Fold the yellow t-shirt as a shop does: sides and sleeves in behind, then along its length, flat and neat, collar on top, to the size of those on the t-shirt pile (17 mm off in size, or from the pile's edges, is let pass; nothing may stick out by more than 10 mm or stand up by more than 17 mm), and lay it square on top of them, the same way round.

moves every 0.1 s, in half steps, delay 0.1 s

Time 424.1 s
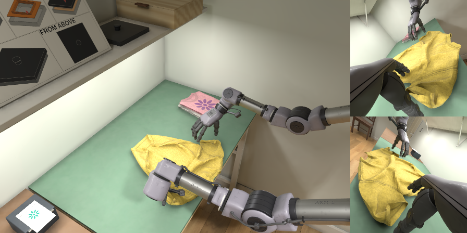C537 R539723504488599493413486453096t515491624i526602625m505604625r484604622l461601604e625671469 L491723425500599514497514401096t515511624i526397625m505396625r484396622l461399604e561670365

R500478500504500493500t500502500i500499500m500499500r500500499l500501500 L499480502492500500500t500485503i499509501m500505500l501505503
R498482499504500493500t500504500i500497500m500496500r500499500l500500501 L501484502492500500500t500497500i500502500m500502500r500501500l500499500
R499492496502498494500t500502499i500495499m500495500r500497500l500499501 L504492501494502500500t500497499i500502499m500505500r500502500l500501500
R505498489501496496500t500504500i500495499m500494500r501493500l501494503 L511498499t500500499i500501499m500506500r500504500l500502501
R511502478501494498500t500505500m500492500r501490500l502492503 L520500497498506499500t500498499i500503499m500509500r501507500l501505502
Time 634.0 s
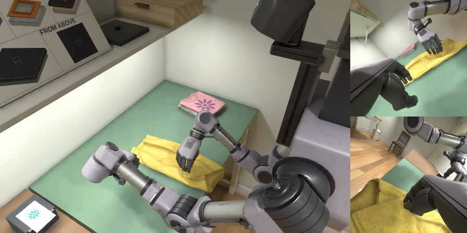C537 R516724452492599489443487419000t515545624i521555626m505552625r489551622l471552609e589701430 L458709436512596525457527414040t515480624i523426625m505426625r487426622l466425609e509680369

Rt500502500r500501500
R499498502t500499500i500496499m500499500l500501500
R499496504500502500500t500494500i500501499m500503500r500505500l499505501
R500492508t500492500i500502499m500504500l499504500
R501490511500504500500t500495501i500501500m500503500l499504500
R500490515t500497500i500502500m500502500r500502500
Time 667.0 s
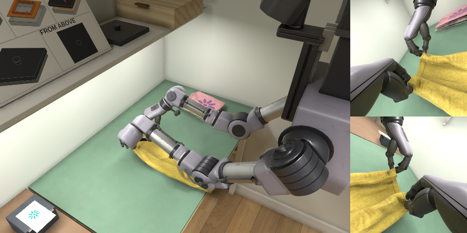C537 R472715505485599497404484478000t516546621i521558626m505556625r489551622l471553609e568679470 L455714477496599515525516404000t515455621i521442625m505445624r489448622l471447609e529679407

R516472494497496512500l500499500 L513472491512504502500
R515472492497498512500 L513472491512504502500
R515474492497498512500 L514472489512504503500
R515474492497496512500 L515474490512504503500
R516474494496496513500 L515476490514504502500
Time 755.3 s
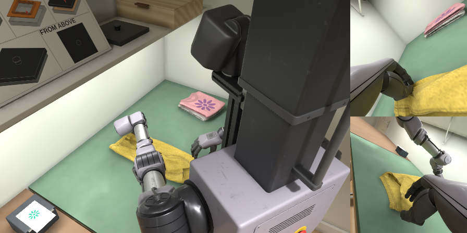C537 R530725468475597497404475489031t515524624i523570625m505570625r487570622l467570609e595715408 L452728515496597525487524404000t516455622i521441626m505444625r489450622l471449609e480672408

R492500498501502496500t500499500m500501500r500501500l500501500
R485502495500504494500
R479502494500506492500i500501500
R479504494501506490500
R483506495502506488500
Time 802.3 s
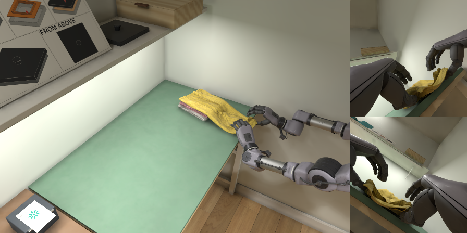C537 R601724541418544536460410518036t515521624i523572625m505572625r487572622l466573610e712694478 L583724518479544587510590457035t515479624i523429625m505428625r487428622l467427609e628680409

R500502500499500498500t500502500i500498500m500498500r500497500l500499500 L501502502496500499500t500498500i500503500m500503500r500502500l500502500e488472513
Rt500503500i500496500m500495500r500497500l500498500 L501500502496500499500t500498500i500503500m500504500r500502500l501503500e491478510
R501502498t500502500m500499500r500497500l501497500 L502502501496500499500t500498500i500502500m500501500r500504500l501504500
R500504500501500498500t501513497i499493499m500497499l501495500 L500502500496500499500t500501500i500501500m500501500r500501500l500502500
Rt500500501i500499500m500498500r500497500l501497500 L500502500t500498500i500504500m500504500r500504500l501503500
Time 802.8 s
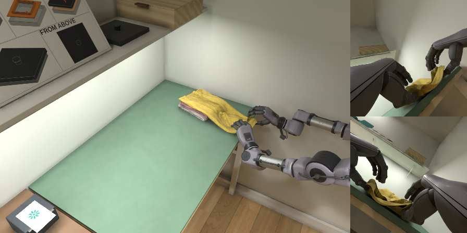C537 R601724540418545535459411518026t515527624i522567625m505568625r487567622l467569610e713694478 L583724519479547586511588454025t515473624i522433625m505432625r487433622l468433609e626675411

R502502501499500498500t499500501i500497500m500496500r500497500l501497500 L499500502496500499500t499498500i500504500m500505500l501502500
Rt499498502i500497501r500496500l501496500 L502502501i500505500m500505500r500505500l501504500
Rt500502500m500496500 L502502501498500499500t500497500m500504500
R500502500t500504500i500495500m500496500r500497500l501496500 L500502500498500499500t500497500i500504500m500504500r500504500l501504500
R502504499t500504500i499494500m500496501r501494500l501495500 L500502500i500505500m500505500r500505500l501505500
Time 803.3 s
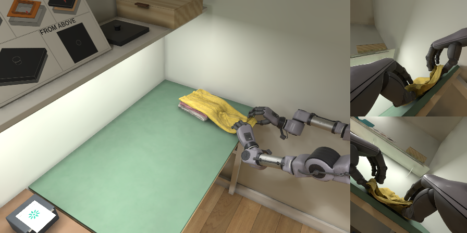C537 R601725541419547535457412519016t515532624i522562626m505563625r488561622l469562610e713695477 L584725519480550584512587452016t515469624i522439625m505438625r488439622l469438609e625672412

R502504499t500504500i499494499m500496500l501493500 L501502498t500497501m500505500r500505500l501506500
R502504499t500504500i499494500m500495500r501494500l501493499 L501504496t500497501i500505500m500505500r500505500l501506500
Rt500504500i499494500m500495500r501494499l501493499 Lt500496500i500505500m500505500r500505500l501506500
Rt500504500m500495500r501494499l501494500 L500502500t500494500i500505500m500505500r500505500l501506500
R500500500t500505500i499494499m500495500r501494500 Lt500494500i499506500m500506500r500505500l501506500
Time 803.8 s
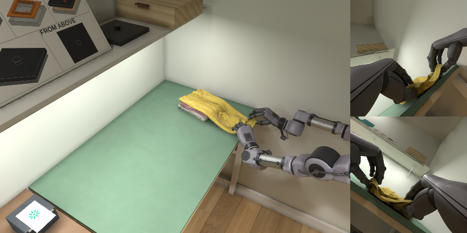C537 R602726540419547535457412519005t515536624i521554626m505557625r489554622l471553609e713695477 L584725518480550584512587451006t515466625i521445626m505445626r489445622l470445610e625672412

Rt500506500i499493499m500494500r500495500l501497500 Lt500494500i499506500m500506500r500506500
Rt500508499m500494499 Lt500492499i499506498m500507499
Rt500503499m500493499 Lt501490497m500504498
Rt501512497i499494498m500496498 Lt503477492i499510496m500507496
Rt502524491i499488495m500493496 Lt504466486i499515493m500511494l500501500
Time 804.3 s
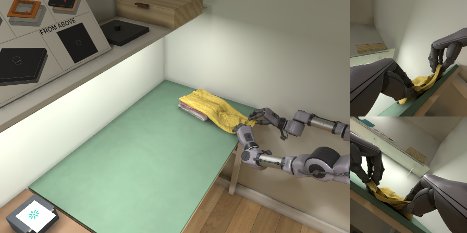C537 R602726540419547535457412519002t515534626i521551626m505552627r489547622l472549609e713695477 L584726519480550584512587451000t514465626i521451625m505449627r489453622l472451610e625672412

Rt504535485i499483492m500491494 Lt505462483i499517492m500512494
Rt504536483i498480491m500490494
hold
Ri498480491
L499500498
hold
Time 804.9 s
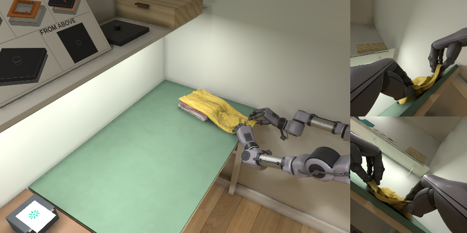C537 R602726540419547535457412519000t515537625i521552626m505553626r489547622l472549609e713695477 L584726519480550584512587451000t514463626i521449626m505448627r489453622l472452610e625672412

hold
hold
hold
R500490500e500490500 L500490500e500490500
R500476500e500476500 L500476500e500476500
R499468502e500466500 L499466502e500468500
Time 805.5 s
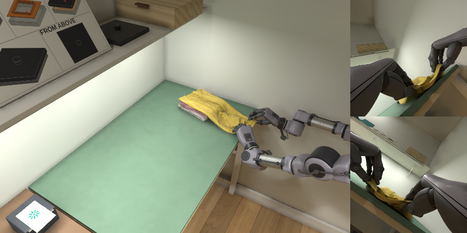C537 R602725540419547535457412519000t515537625i521552626m505553626r489547622l472549609e713695477 L584725518480550584512587451000t514463626i521449626m505448627r489453622l472452610e625671412

R499472502e500470500 L500472500e500472500
R502486501e500484500 L500486500e500486500
Re501496498 Le500496500
hold
hold
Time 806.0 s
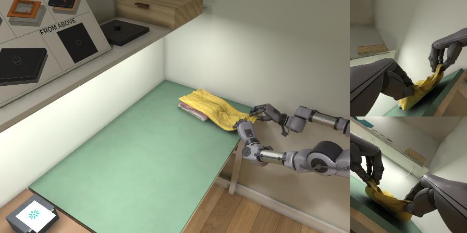C537 R602720540419547535457412519000t515537625i521552626m505553626r489547622l472549609e713689477 L584719518480550584512587451000t514463626i521449626m505448627r489453622l472452610e625665412

L500498500
hold
hold
L501502502
L503504505500502500500
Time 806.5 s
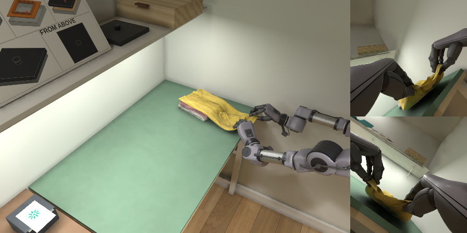C537 R602720540419547535457412519000t515537625i521552626m505553626r489547622l472549609e713689477 L584719518480550584512587452000t514463626i521449626m505448627r489453622l472452610e624665412

L505506506498504499500
L505506506498504499500
L503504505e526550483
L501500502500502500500e533558479
L500498500500500500500e533554479
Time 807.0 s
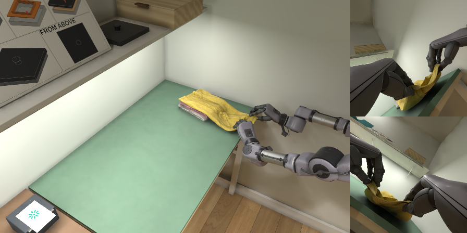C537 R602719540419547535457412519000t515537625i521552626m505553626r489547622l472549609e713689477 L584721520482551584511586450000t514463626i521449626m505448627r489453622l472452610e630675408

L497492497500498500500e531548480
L495490494502496501500
L496488493502496501500
L496490493502496501500
hold
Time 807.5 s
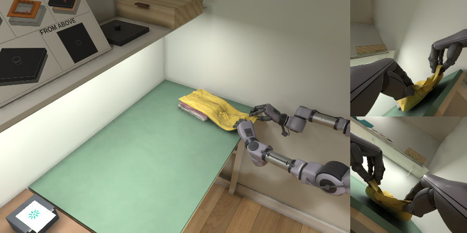C537 R602720540419547535457412519000t515537625i521552626m505553626r489547622l472549609e713689477 L583718518481550584512587451000t514463626i521449626m505448627r489453622l472452610e636685404

hold
hold
hold
R500498500499500498500 L500500500498500499500
R498496499 L499498502
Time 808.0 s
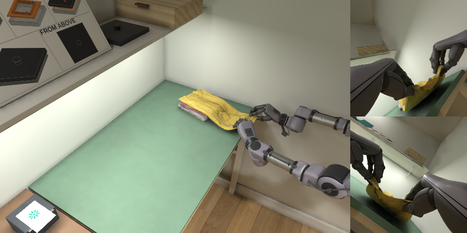C537 R602720540419547535457412519000t515537625i521552626m505553626r489547622l472549609e713689477 L583718518480550584512587452000t514463626i521449626m505448627r489453622l472452610e637685404

R496494499499500496500 L499496502497500497500
R496492501498500493500 L497494503495498494500
R494490500495498490500 L499494504492498491500
R495486503495500488500 L496490505490498491500
R496482507496502486500 L494488505488496490500
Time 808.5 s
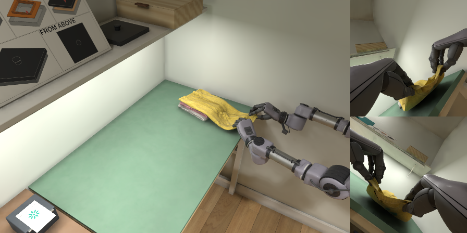C537 R601718540421552533452415520000t515537625i521552626m505553626r489547622l472549609e713691473 L583717519482554582516584448000t514463626i521449626m505448627r489453622l472452610e640687404

R493478508494502486500 L492484506487496488500
R493478508492502483500 L493484508487496488500
R493478510492502483500 L491480508486496490500
R491478510492502483500 L491480508486494490500
R491482508493502481500 L491480508485494487500
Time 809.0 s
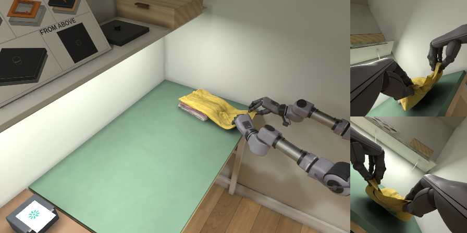C537 R600713542429564530441423525000t515537625i521552626m505553626r489547622l472549609e707690467 L581713520486565575525576440000t514462626i521449626m505448627r489453622l472452610e645686408

R491482508493504481500 L491482508485494487500
R491480510493504481500 L489482507485496487500
R489482507493502481500 L491482510484498489500
R491484508492502483500 L491482510484498489500
R491482510492502483500 L491482510485498487500
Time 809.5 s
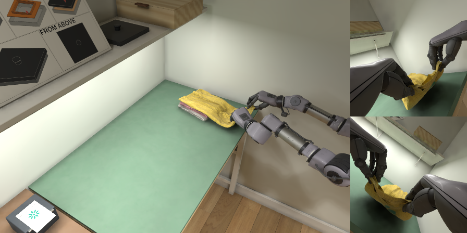C537 R598708544443578526429437532000t515537625i521552626m505553626r489547622l472549609e699683468 L579708522492577564536562430000t514462626i521449626m505448627r489453622l472452610e645679415

R489484507492502483500 L491484508487500488500
R489484507494502486500 L491484508486500490500
R492486506496502486500 L490488505488500492500
R494488507495500488500 L494490507490500493500
R494492505497500491500 L494492505492502493500
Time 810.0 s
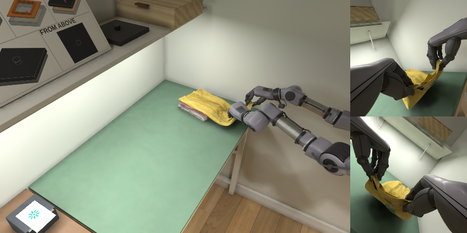C537 R596704546454586522423449537000t515537625i521552626m505553626r489547622l472549609e694676471 L577704524499584555542550424000t514462626i521449626m505448627r489453622l472452610e641672419

R497496503497502495500 L497494503495502496500
R498498501499500498500 L498496501
R500500500499500498500 L500500500498500499500
hold
hold
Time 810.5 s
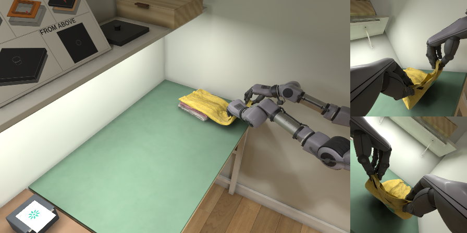C537 R595703547458588520420453538000t515537625i521552626m505553626r489547622l472549609e692673473 L576703524502586551543545422000t514462626i521449626m505448627r489453622l472452610e639668421

hold
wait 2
B501500500
B508500500
B521501500
B537502501
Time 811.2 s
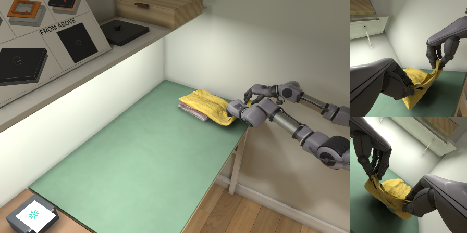C537 R594704548458589520420454538000t515537625i521552626m505553626r489547622l472549609e692673473 L576704525502586551543545422000t514462626i521449626m505448627r489453622l472452610e638668422

B549503501
B555503501
B558503500
B555503500
B548503501
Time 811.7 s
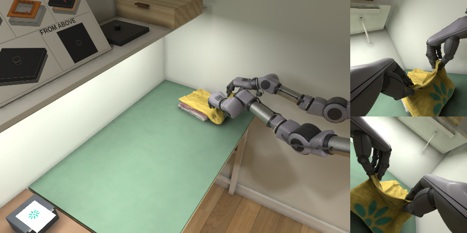C537 R572703566458589520420453538000t515537625i521552626m505553626r489547622l472549609e672673490 L554703544502586551543545422000t514462626i521449626m505448627r489453622l472452610e619668438

B536502501
B520501500
hold
hold
hold
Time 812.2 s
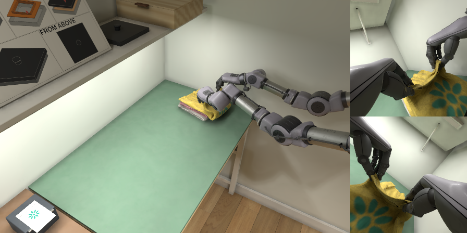C537 R562703575458589520420454538000t515537625i521552626m505553626r489547622l472549609e659673501 L543703552502586551543545422000t514462626i521449626m505448627r489453622l472452610e606668449

hold
hold
hold
hold
hold
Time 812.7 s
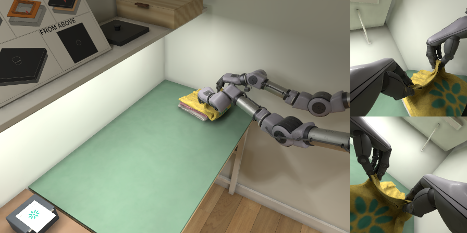C537 R562703574458589520420454538000t515537625i521552626m505553626r489547622l472549609e660673500 L544703552502586551543545422000t514462626i521449626m505448627r489453622l472452610e606668449

B503500500
B514500500
B529501500
B542501499
B546501499
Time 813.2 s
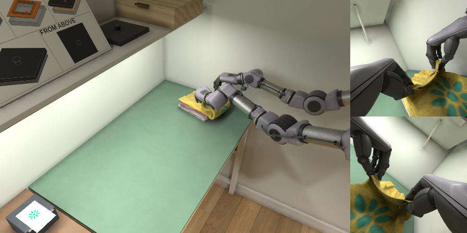C537 R557704579458589520420454538000t515537625i521552626m505553626r489547622l472549609e656673504 L538704557502586551543545422000t514462626i521449626m505448627r489453622l472452610e602668453

B541501500
B527501500
hold
hold
hold
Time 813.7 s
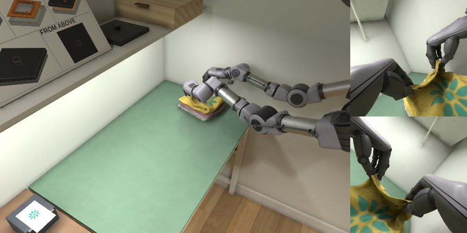C537 R545703591458589520420454538000t515537625i521552626m505553626r489547622l472549609e643673516 L526703568502586551543545422000t514462626i521449626m505448627r489453622l472452610e589668465

hold
hold
hold
hold
hold
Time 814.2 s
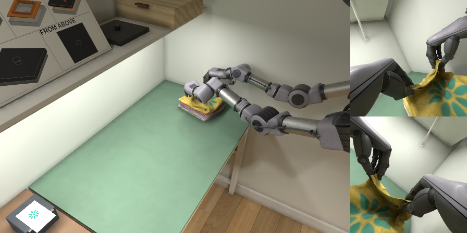C537 R546703590458589520420454538000t515537625i521552626m505553626r489547622l472549609e643673516 L527703567502586551543545422000t514462626i521449626m505448627r489453622l472452610e590668464

hold
hold
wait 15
R501500496 L501500496 B501501499
R502500492 L503500490500498500500 B503502497
R502500486500498500500 L505500485 B506503495
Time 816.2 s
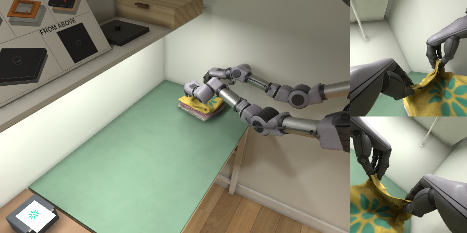C537 R546703590458589520420454538000t515537625i521552626m505553626r489547622l472549609e643673516 L527703567502586551543545422000t514462626i521449626m505448627r489453622l472452610e590668464

R503500482500496500500 L506500481500498500500 B509504494
R502498478500496500500 L507500477500496500500 B511505492
R504500474500496500500 L506498473500496500500 B512505490
R504500472500496500500 L509500469500496500500 B513506490
R506500473500496500500 L511500470500496500500 B513506490
